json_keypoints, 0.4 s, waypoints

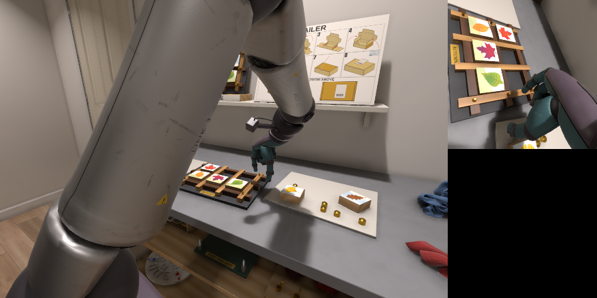R 547 72 901, 0 0 -100, 46 89 0, 40, tips 15 9 124, 15 84 126, 7 43 74, -10 40 66, -21 39 59. Base. Camera 46 -220 1153, 71 64 -30, 67 -75 -1
{"arm": {"points": [547.0, 72.8, 1021.4, 533.4, 45.9, 901.4, 561.1, 98.8, 901.3], "thumb": [14.7, 9.0, 124.5], "index": [14.9, 84.3, 125.6], "middle": [6.6, 43.0, 73.6], "ring": [-9.9, 40.0, 66.1], "little": [-21.1, 39.3, 59.3]}, "base": [0.0, 0.0, 0.000]}

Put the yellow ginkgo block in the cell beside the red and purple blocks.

{"arm": {"points": [577.8, -2.7, 1022.7, 578.2, -32.9, 902.6, 578.3, 27.8, 902.7], "thumb": [14.6, 8.4, 124.5], "index": [14.9, 84.5, 125.6], "middle": [6.6, 43.0, 73.8], "ring": [-9.9, 39.9, 65.6], "little": [-20.8, 39.4, 59.4]}, "base": [-0.1, 0.1, 0.000]}
